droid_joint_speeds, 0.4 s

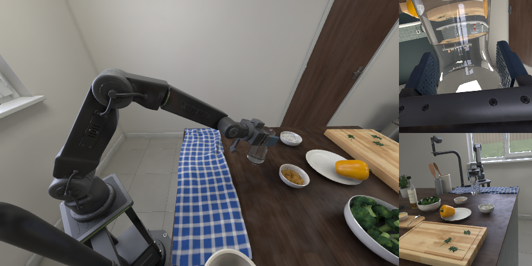R joints 27 33 89 -3 -10 3, 559 -341 180, 83 -42 -38, 45 89 0, 76. Camera 84 -440 492, 59 55 -59, 69 -73 0

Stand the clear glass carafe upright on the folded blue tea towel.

[0.01, -0.44, 0.71, 0.02, -0.27, -0.03, 0.42]
